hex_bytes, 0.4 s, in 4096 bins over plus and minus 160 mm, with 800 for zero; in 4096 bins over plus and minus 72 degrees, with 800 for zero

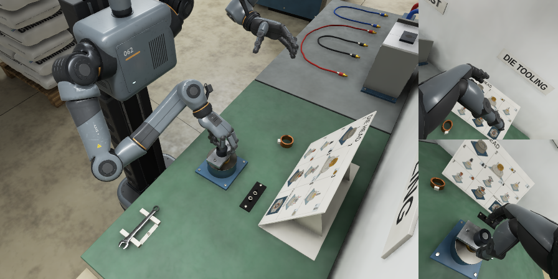R 23 785 655, 1 100 -6, 80 -5 -59, 63, tips 17 7 124, 27 87 124, 6 86 125, -13 40 67. L 190 514 809, 0 27 -96, -100 3 1, 96, tips 17 13 122, 29 -106 123, 6 -107 125, -18 -107 121. Base. Camera 918, -2 76 65, 100 3 0

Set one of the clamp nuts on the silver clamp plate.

8058067D98008008005678008008008008008008008008008008008008237FD7F6800800800000800800800800800800800800800800800800800800800
